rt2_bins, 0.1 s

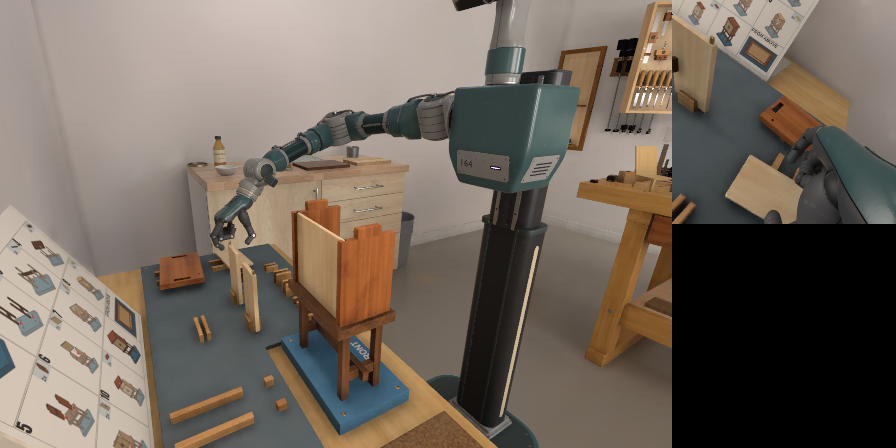R 570 -368 55, -1 16 -99, 99 12 1, 37, tips 15 11 113, 15 83 115, 6 43 75, -10 40 67, -22 39 59. Base. Camera 788 511 418, -49 -81 -32, -86 52 2

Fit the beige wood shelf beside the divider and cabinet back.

0 129 127 126 129 128 126 156 128 128 128 128 128 128 128 128 128 128 128 128 128 128 128 128 128 128
